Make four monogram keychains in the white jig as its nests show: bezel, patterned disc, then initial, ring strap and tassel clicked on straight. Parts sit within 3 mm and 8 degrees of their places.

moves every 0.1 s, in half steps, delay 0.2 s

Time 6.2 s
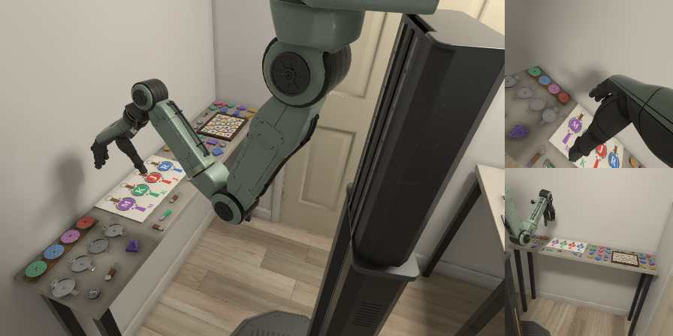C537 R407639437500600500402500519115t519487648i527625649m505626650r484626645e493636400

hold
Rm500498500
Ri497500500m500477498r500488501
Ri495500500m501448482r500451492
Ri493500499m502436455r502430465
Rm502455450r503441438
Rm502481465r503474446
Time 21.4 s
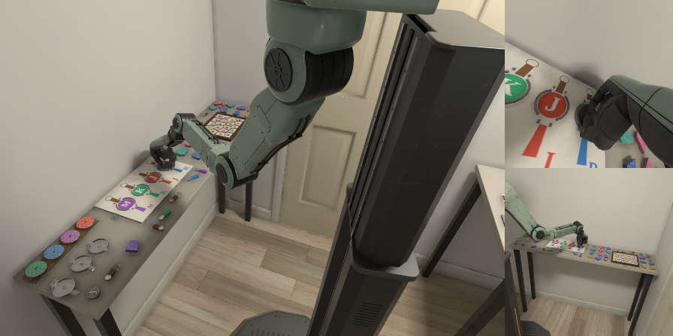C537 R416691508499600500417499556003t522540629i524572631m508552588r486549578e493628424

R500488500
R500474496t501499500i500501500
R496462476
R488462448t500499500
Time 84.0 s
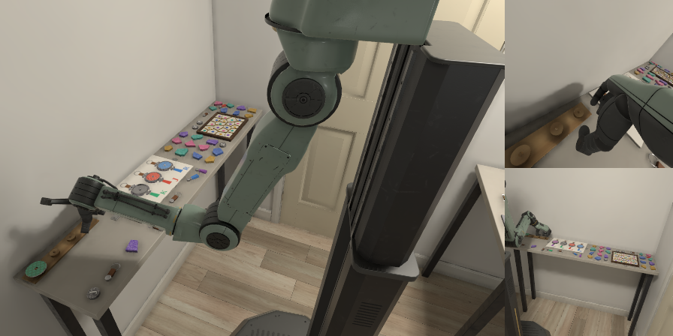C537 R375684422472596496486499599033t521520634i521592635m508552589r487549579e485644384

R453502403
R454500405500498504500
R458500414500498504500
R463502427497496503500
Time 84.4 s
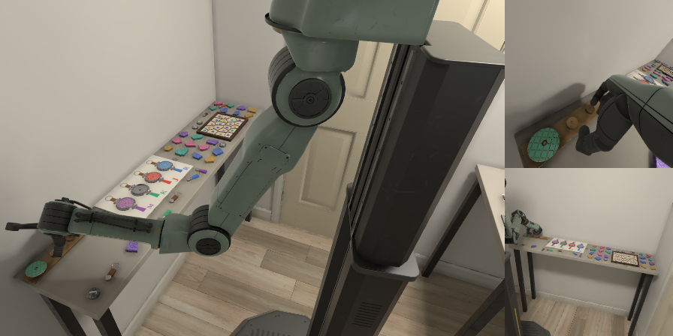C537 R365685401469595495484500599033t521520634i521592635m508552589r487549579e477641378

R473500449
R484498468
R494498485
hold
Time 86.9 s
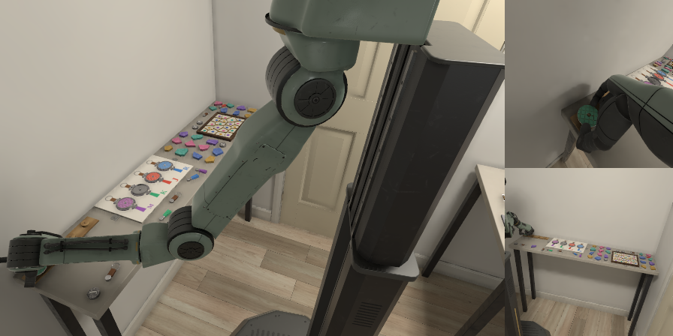C537 R355691384467594494482500598026t521525631i522587632m508553582r487549573e469635371

R500498500
R500488500t500506499i500494499m500501499r500501499
R503474503i501493498m500501498r500501498
R511464521
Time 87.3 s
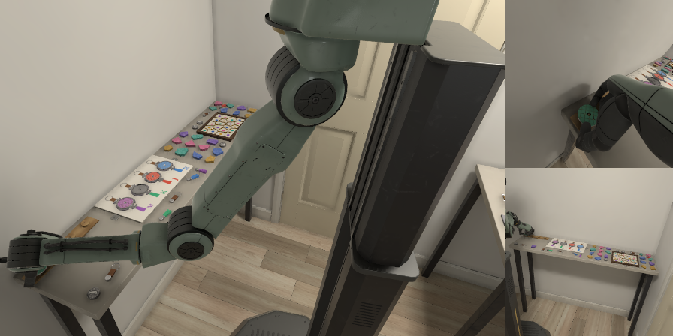C537 R355691384467594494482500598025t522525629i522587631m508553581r487550572e469635371

R524460544501500497500t500507498m500500497r500501497
R538474571
R548492588500502496500
R550500594501502493500
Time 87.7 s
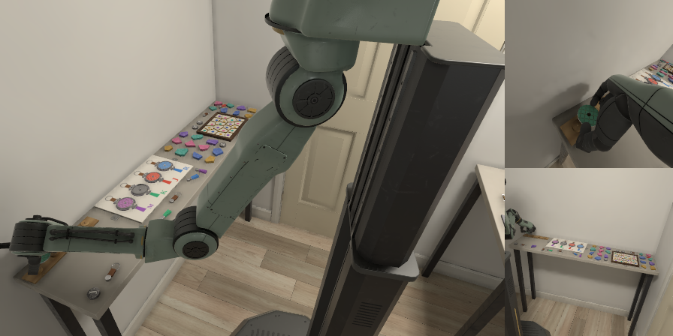C537 R359683390467594494482500598026t522525629i522587631m508554578r487551569e471637373

R550500594
R550502594502502495500
R551502596502502495500
R551500596502502495500
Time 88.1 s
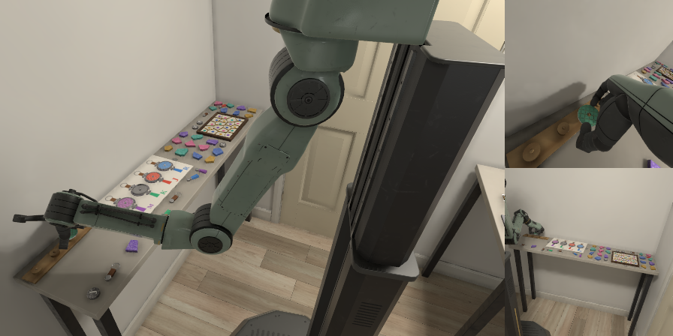C537 R370683411471596495483500598026t522525629i522587631m508553577r487551568e480642380

R553502595501502493500
R550500594501502493500
R550502594502502495500
R550500594502502495500
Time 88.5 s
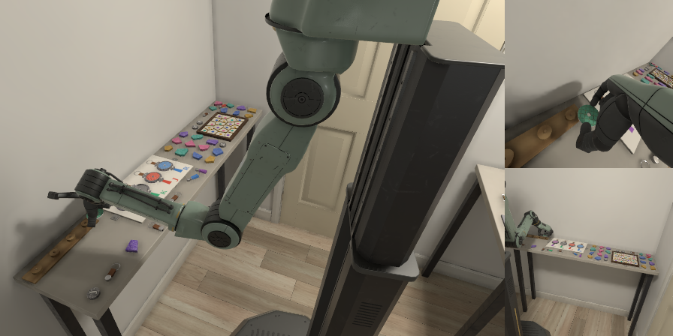C537 R381683432475597495484501599026t522525629i522587631m508553577r487551568e486644387

R552500593502502495500
R552502593502500495500
R549502592502502495500
R545508583502502495500
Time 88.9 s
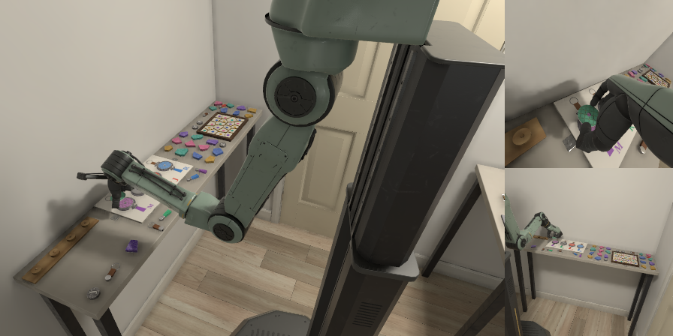C537 R393684453479598496485501599026t522525629i522587631m508553577r487551568e491645392

R536514567
R522522541503500497500
R509524516
R501516502
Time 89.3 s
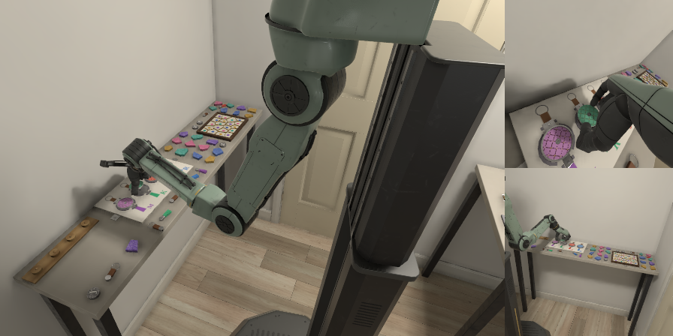C537 R402686470482598497485501599026t522525629i522587631m508553577r487551568e493645398

hold
hold
hold
hold
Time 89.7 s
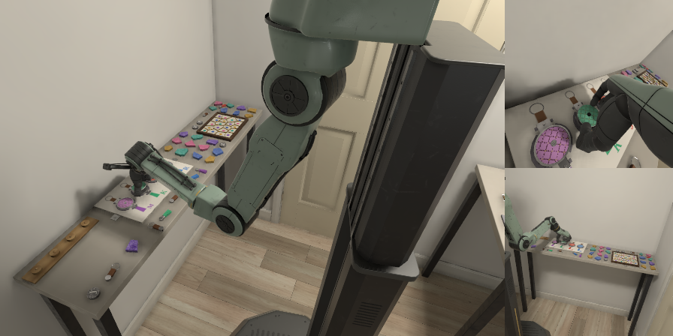C537 R402689471483599498485500599026t522525629i522587631m508553577r487551568e493645398

R502504499
R504506498
R504506498
R502506499
R500506500
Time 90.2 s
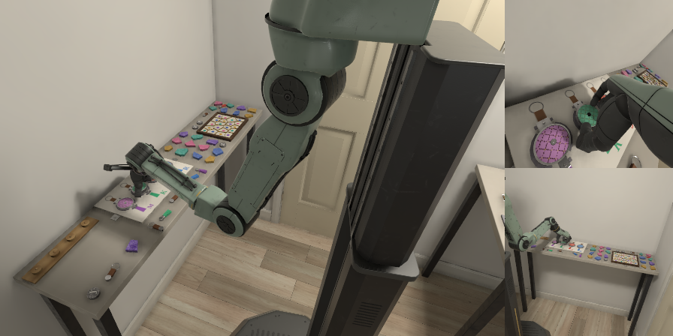C537 R402690470483599498485500599026t522525629i522587631m508553577r487551568e494645398

hold
R496502500
R495500498t500505499i500495499m500500499r500500499
Rt500502500i500498500r500500499
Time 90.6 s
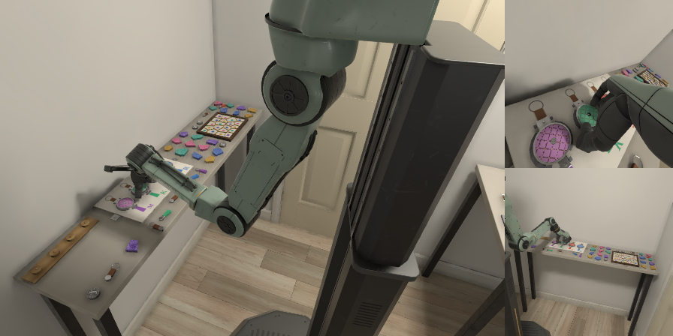C537 R402691470483599498485500599026t522525629i522587631m508553577r487551568e494646397

R497500499t500499500i501500500m500500501r500500501
Ri500501500m500500501r500500501
Rt500498500
Ri499502500
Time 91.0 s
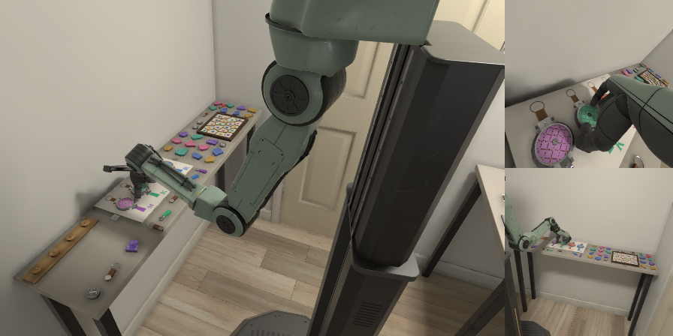C537 R402691470483598498485500599026t521525629i523587631m508553577r487551568e493645398

Rt500496502i500504501
Rt499495504i499504503
Rt497496503i499504503
Rt499498502i499501502m500499504r500499503
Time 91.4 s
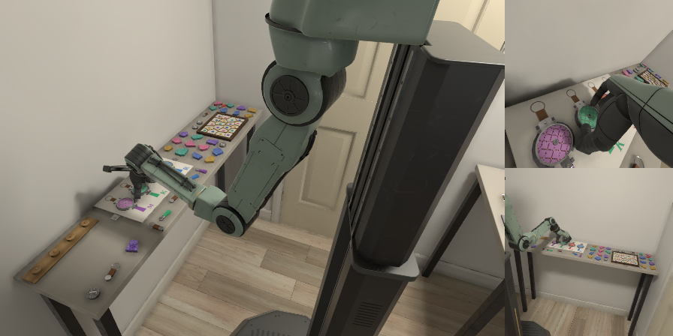C537 R402691470483598498485500599029t521523629i522589631m508553577r486551568e493645398

Rt501500500m500500507r500498507
Rt500501500i500499500m500500507r500497508
Rt501501499m500500506r500499505
Rm500499505r500500504
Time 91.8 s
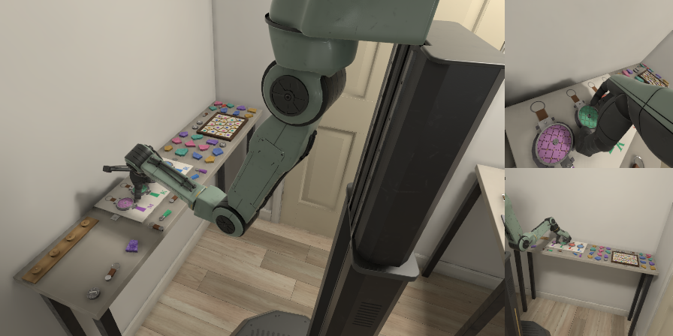C537 R402691470483599498485500599034t521520633i521592634m508553582r487550573e493645398

Rt501500500r500500503
R500498500m500500503
R500486500
R500474496t501502497i501498497r500500501
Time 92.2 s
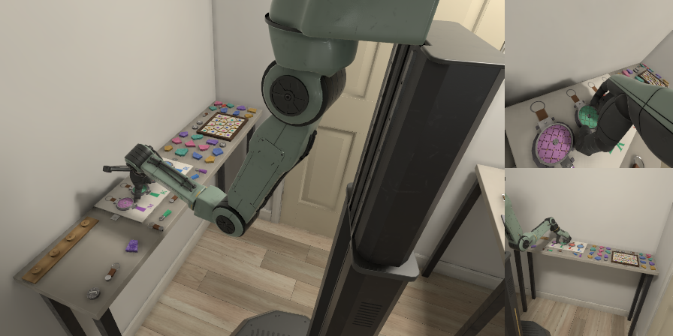C537 R402691470483599498485500599032t521520632i521592634m508552588r487549579e493645398

R501468471499498498500t501505496i501495496
R500466445499494498500
R499480418500492496500t500503499i500496499
R500496400502492495500i500497500
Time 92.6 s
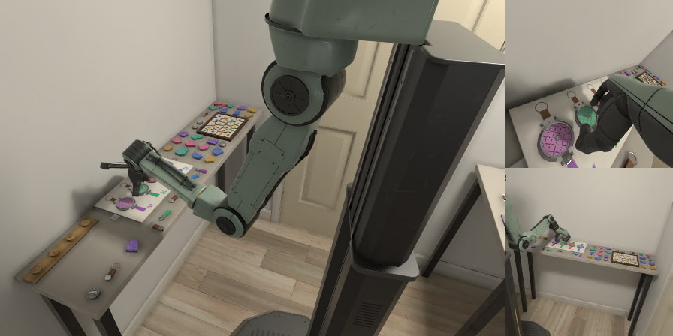C537 R402685466483599497484500599027t522524629i522589631m508552590r487549580e494646397

R500504391502490495500t500501500
R499506389499490494500
R498506392499490494500t500502500
R498506392499490494500t500501500
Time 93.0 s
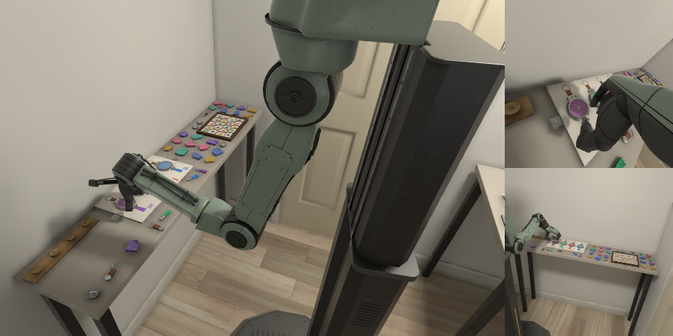C537 R402684444487599498477499597024t522526629i522585631m508552590r487549580e499648389

R498504392500490496500
R500506391500490496500
R500504391499490494500
R499504389499490494500
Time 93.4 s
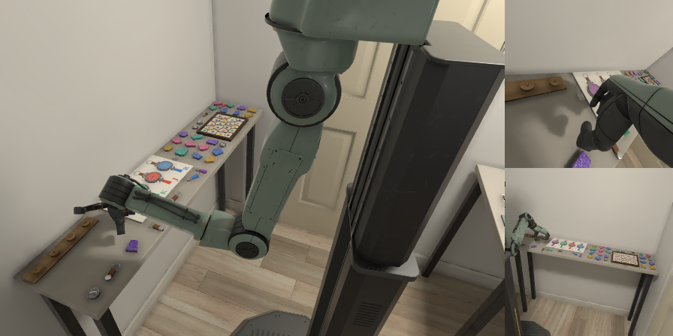C537 R402685421491600499470499596022t522527629i522585631m508552590r487549580e503649383

R497506390499490494500
R497506390499490494500
R500506391500490496500
R501506393500490496500
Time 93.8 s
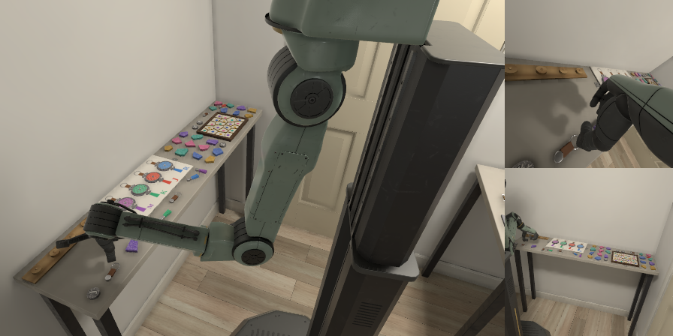C537 R402686397495600499464499593022t522527629i522585631m508552590r487549580e504650378

R499504402499492494500
R498502416500492496500
R498502440498494496500
R498502461
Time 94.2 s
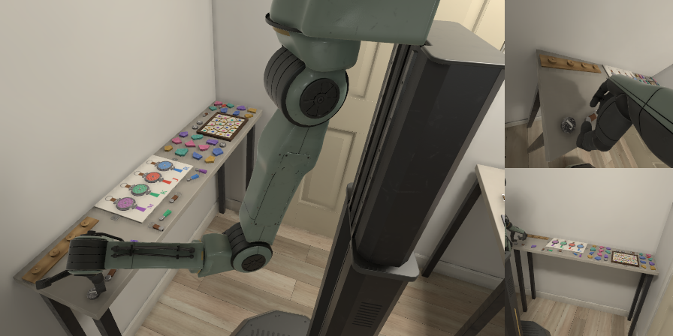C537 R403687377498600500458499591022t522527629i522585631m508552590r487549580e501649373

R498500481497498499500
hold
hold
R500500500500500500500
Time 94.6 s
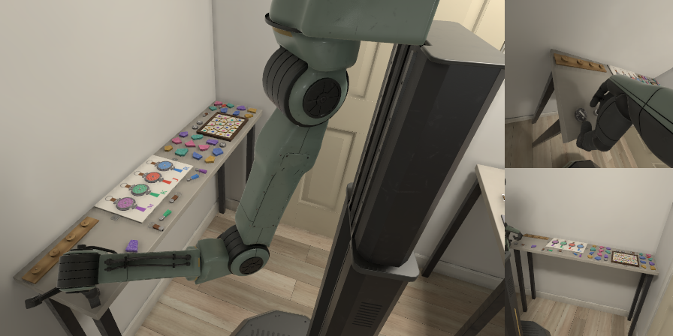C537 R403687367500600500455500589022t522527629i522585631m508552590r487549580e499648371

hold
hold
hold
R496506502
R491514504
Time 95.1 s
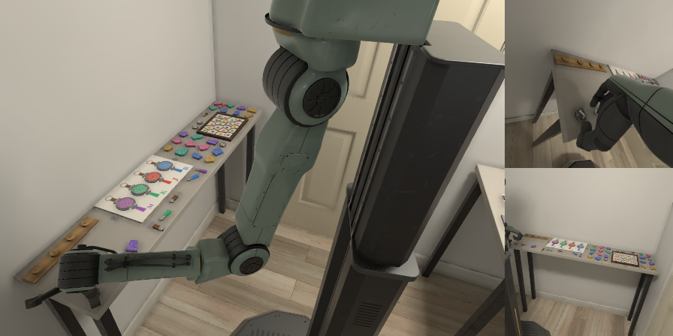C537 R403687367500600500455500589022t522527629i522585631m508552590r487549580e499648371

R487522506
R487528506
R493526503
R498518501
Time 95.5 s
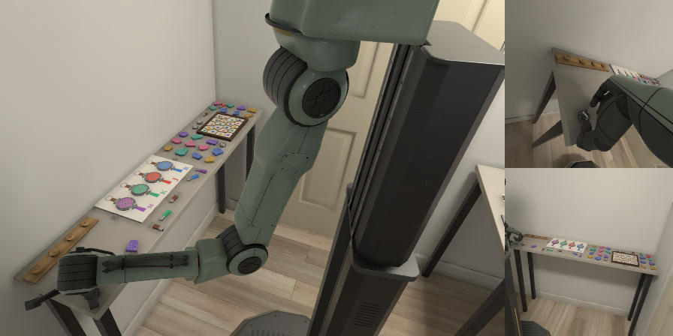C537 R401691368500600500455500589022t522527629i522585631m508552590r487549580e498648371

R500508500
hold
hold
Rt500502500i500498500
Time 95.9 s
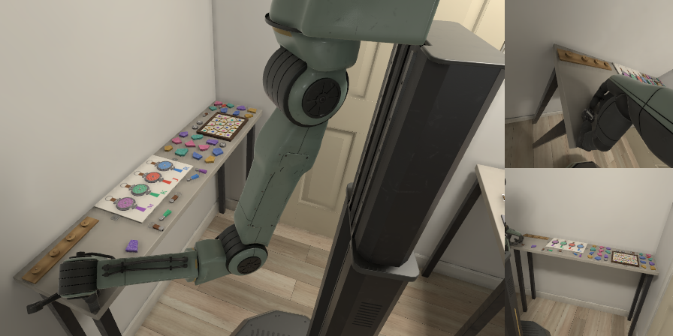C537 R400694368500600500455500589022t522527629i522585631m508552590r487549580e498648371

Rt500505500i500495500
hold
Ri500495500
Rt500502500i500495500
Ri501495500
Rt500498500i500499500
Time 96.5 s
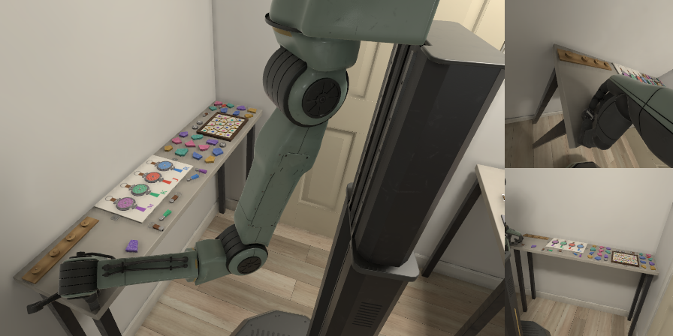C537 R400694368500600500455500589015t522532629i523580631m508552590r487549580e498648371

Rt501502499i501497498m500500499r500500499
Rm500500497r500500497
Rt501504499i501496499m500500496r500500496
Rt500503499i500496499m500500496
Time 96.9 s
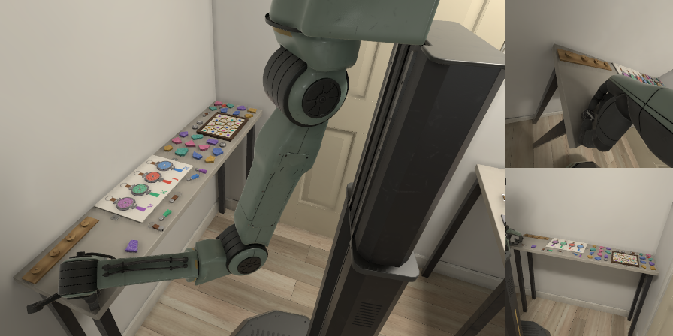C537 R400694368500600500455500589014t522532629i524577630m508552589r487549579e498648371

Rr500501497
Rm500500498
hold
hold
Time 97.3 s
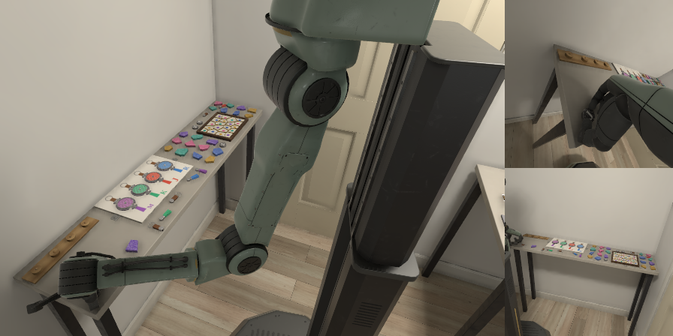C537 R400694368500600500455500589013t523533629i523577631m508553585r487549575e498648371

R500490500
R500474504
R501452517500502500500
R503442536500504500500t500504498i501495498m500500499r500500499
R506460567500508500500t500505498i501493498m500500498r500500498
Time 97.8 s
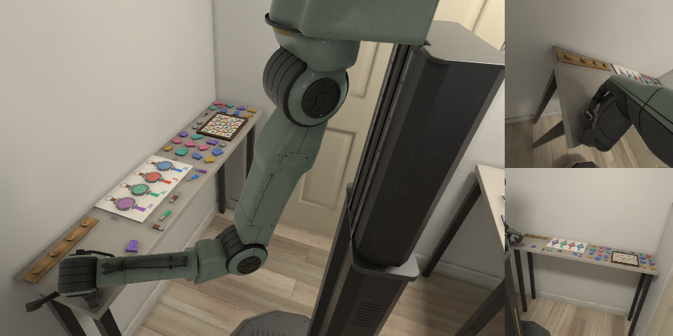C537 R400691369500600500455500589013t523533629i523577631m508553584r487550574e498648371

R509486594500514500500
R510498607500516500500t500506497i501492497m500500498r500501498
R509500610502516499500
R508502608502516499500t500508496i502491496m500501497r500501498
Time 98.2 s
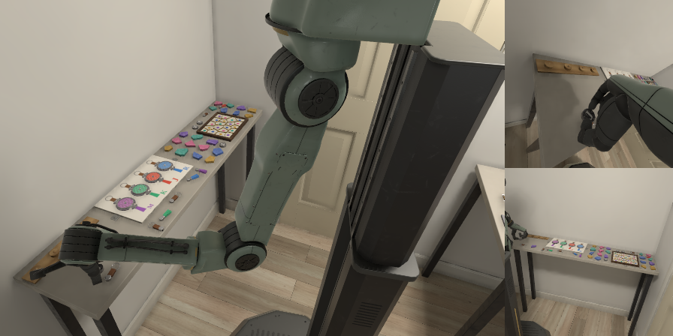C537 R401683382500600499461500592013t523533629i523577631m508553582r487550573e498648374

R508502608502514499500
R509500610503514501500
R511500609503516501500t500510495i501489495m500500498r500500498
R511502609502516499500
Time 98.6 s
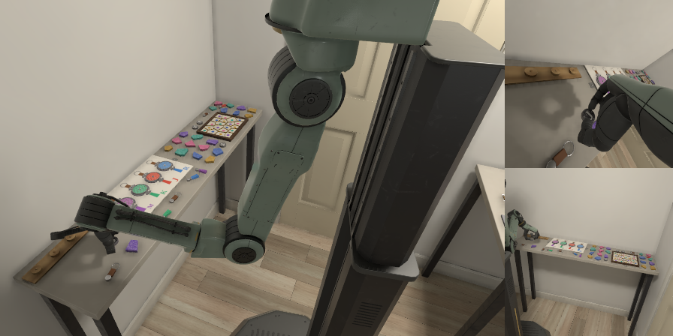C537 R403683406501600499472501596013t522533629i524577631m508553579r487551570e499648379

R508500608503516501500
R508500608503516501500t501510496i502489495m500501498r500501499
R508500608503514501500
R508500608502514499500
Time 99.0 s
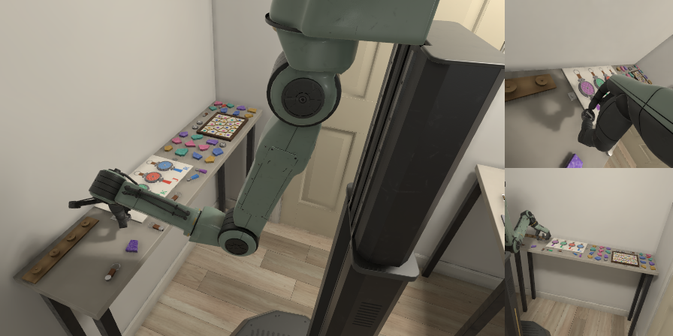C537 R405683430500600499483501599013t522533629i523577631m508553577r487551569e496648385

R509500610502516499500
R509500610503516501500
R508500608503516501500
R508500608500516500500
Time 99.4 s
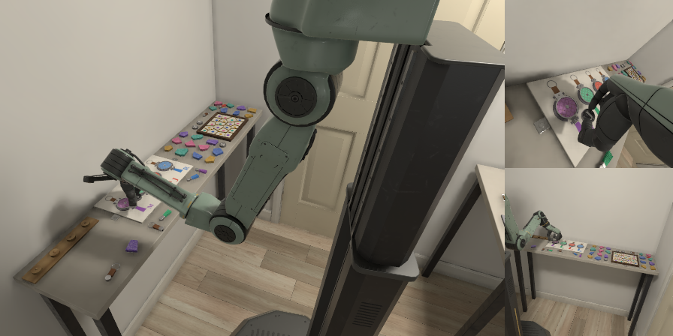C537 R407683454501600499494501600014t522533630i523577631m508554576r487552568e491645393

R507502606501514502500
R508506597503512501500
R507514580502512499500
R503522547
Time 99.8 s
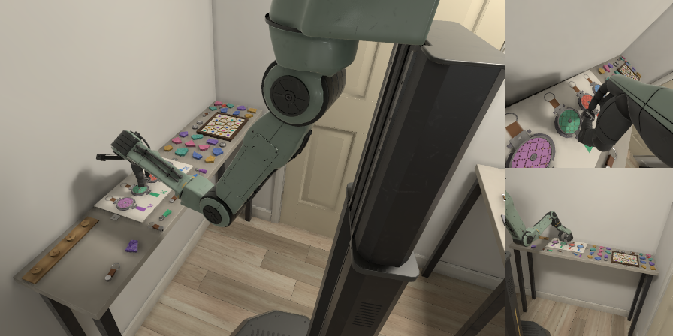C537 R409684478500600499506501600014t522533630i523577631m508554576r487552568e484641403

R499524518503502501500
R499516503
hold
hold
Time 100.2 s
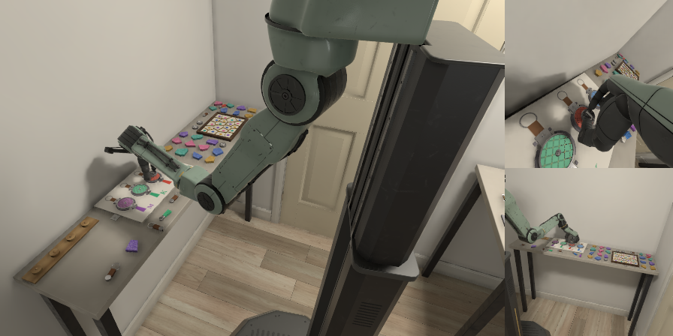C537 R410687489500600499511501599014t522533630i523577631m508554576r487552568e481638409

hold
hold
R498504501500502500500t501517491i503482491m500499502
R498508501t502522489i504478488r500499501
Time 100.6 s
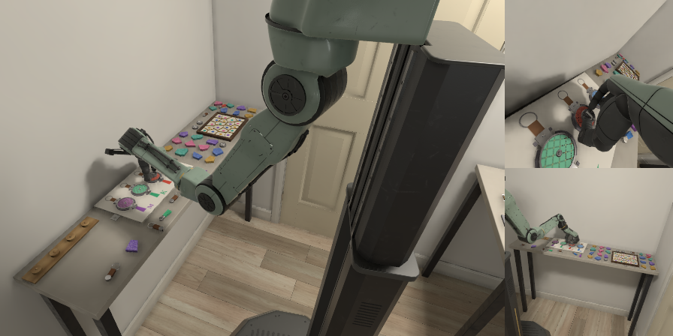C537 R410689489500600500511500599014t522533630i523577631m508554576r487552568e481638409

R498510501500502500500t502523488
R500510500t502524488i503477487m500500501
R499516498t504524488
R501524497t505525487i498477486
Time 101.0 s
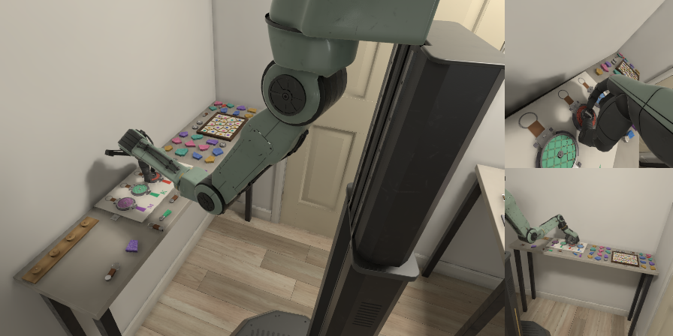C537 R410690489500600500513500599012t521533629i531576631m508553577r487551569e481637409

R505534496
R507540495i504474485
R505542496
Rt504526487i503473485
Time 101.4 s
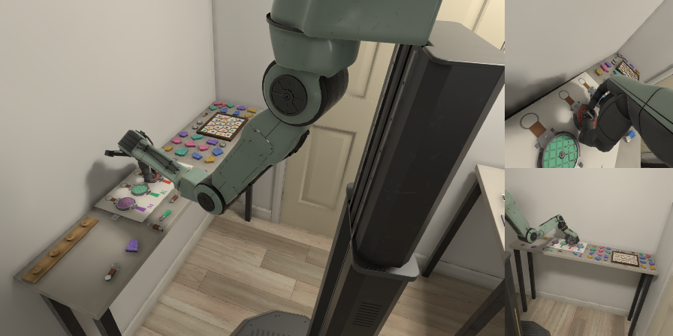C537 R410690489499600501513499599013t521534629i525577631m508554578r487551569e481637409

hold
hold
Rt505527487i505471484m500500499r500500499
hold
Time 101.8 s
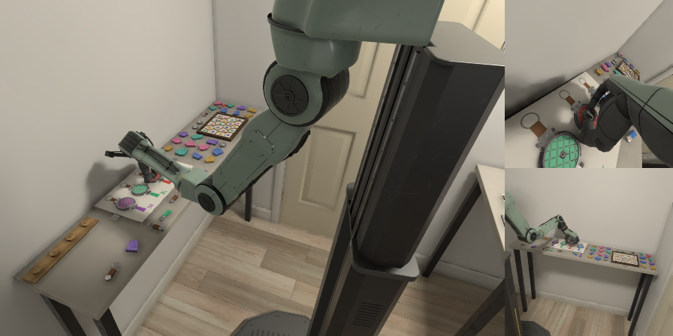C537 R409690489498600501513499599013t520534628i524578631m508554578r487551569e481637409

Rt505528486i505470483r500501499
R507536497t504522490i504477488
R505526498t501508497i501491497r500500501
R504514500t499500500i499500500r500499501
R504508500t500499500
R504504500
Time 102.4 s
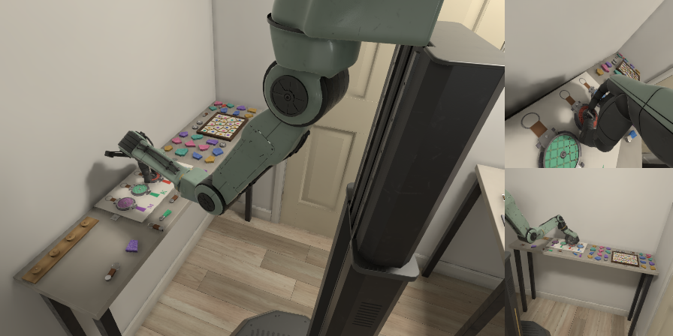C537 R409691489499600501512499599013t520534628i524578631m508554577r487552568e481637409

Rt500499500i500501500
R502502499t500497500i500503500
Rt500493500i499508500m500499503r500499502
Rt501494500i499508500m500499507r500498506
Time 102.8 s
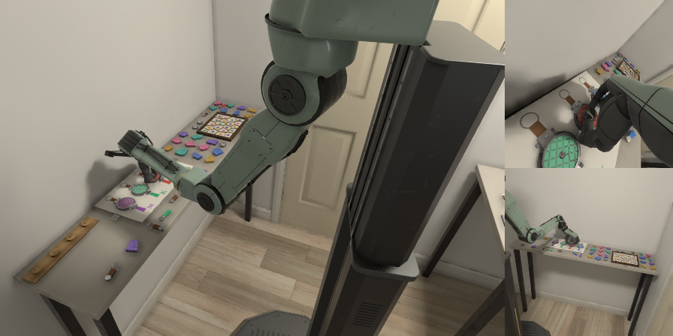C537 R410691489500600500513500599014t520533628i524578630m508554577r487551569e481638409

Rt502498500i499505500m500499508r500499507
Rm500500507r500499507
Rm500500505r500500505
Rm500500504
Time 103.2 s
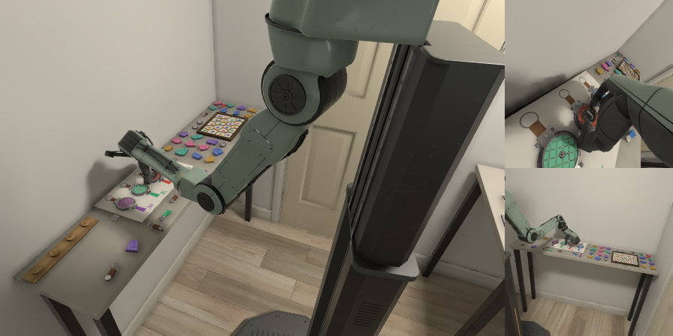C537 R410691489500600500513500599024t521526628i523586630m508552583r487549574e481637409

hold
Ri499500501
R500498500
R500488500i500499501
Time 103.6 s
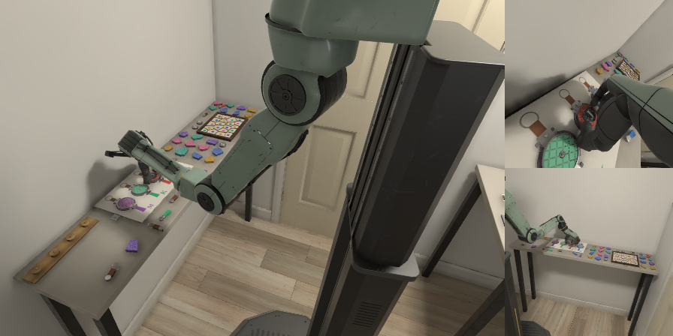C537 R410691489500600500513500599023t522527628i522586630m508552589r487549579e481637409

R504476505i500499500
R521468519500496500500
R539466535502492499500
R561480554502488499500
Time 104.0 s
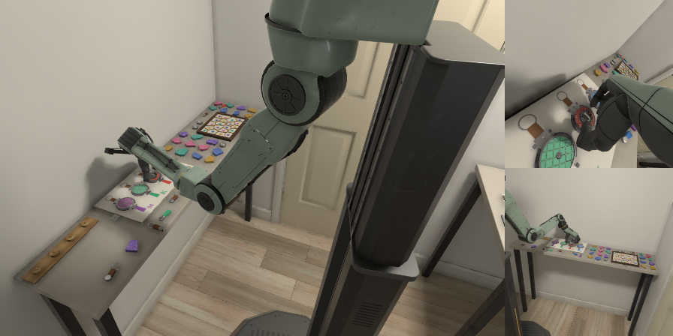C537 R410687490500600500512500599022t522527628i522585631m508552589r487549579e481637409

R574496568502484499500
R580506572502482499500
R580504572503482501500
R582504571504484500500
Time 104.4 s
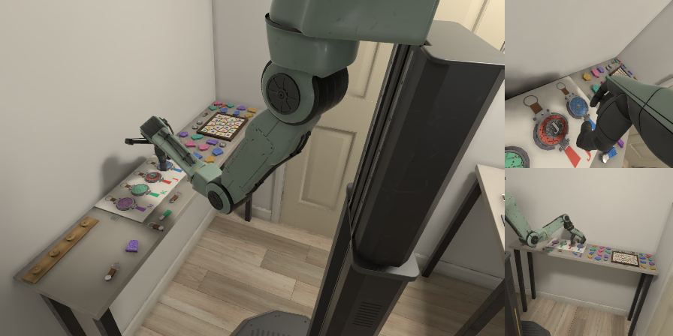C537 R424684503500600501502499600022t522527628i522585631m508552589r487549579e488640412

R582506571504484500500
R579504570503484501500
R580504572503484501500
R580504572504484500500
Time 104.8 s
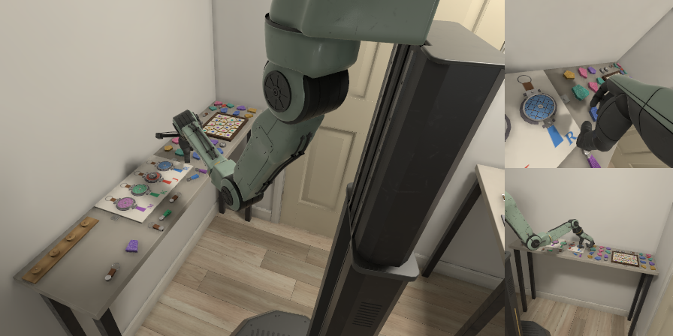C537 R442685519500600503489497599022t522527628i522585631m508552589r487549579e497641416

R580504572504484500500
R579504570503484501500
R579504570503484501500
R571504563504484500500
